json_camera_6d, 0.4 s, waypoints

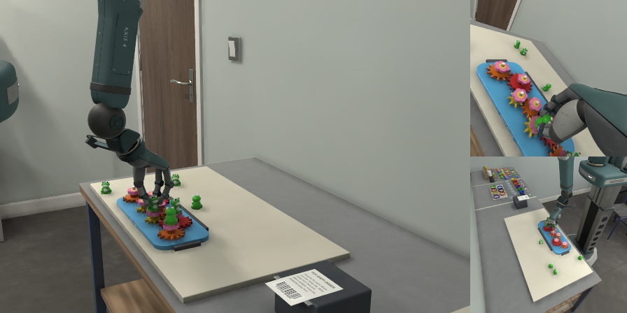R -190 100 1199, 0 96 27, 71 -19 67, 11, tips 16 32 123, 24 57 125, 6 60 124. Base. Camera 503, 0 -96 -27
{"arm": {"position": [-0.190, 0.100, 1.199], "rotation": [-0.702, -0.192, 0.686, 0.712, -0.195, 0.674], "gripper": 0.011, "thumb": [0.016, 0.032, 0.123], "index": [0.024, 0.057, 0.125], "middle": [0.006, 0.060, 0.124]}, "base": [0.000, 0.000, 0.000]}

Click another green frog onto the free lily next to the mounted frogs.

{"arm": {"position": [-0.191, 0.113, 1.202], "rotation": [-0.702, -0.192, 0.686, 0.712, -0.192, 0.676], "gripper": 0.001, "thumb": [0.017, 0.044, 0.120], "index": [0.023, 0.049, 0.123], "middle": [0.005, 0.053, 0.122]}, "base": [0.000, 0.000, 0.000]}
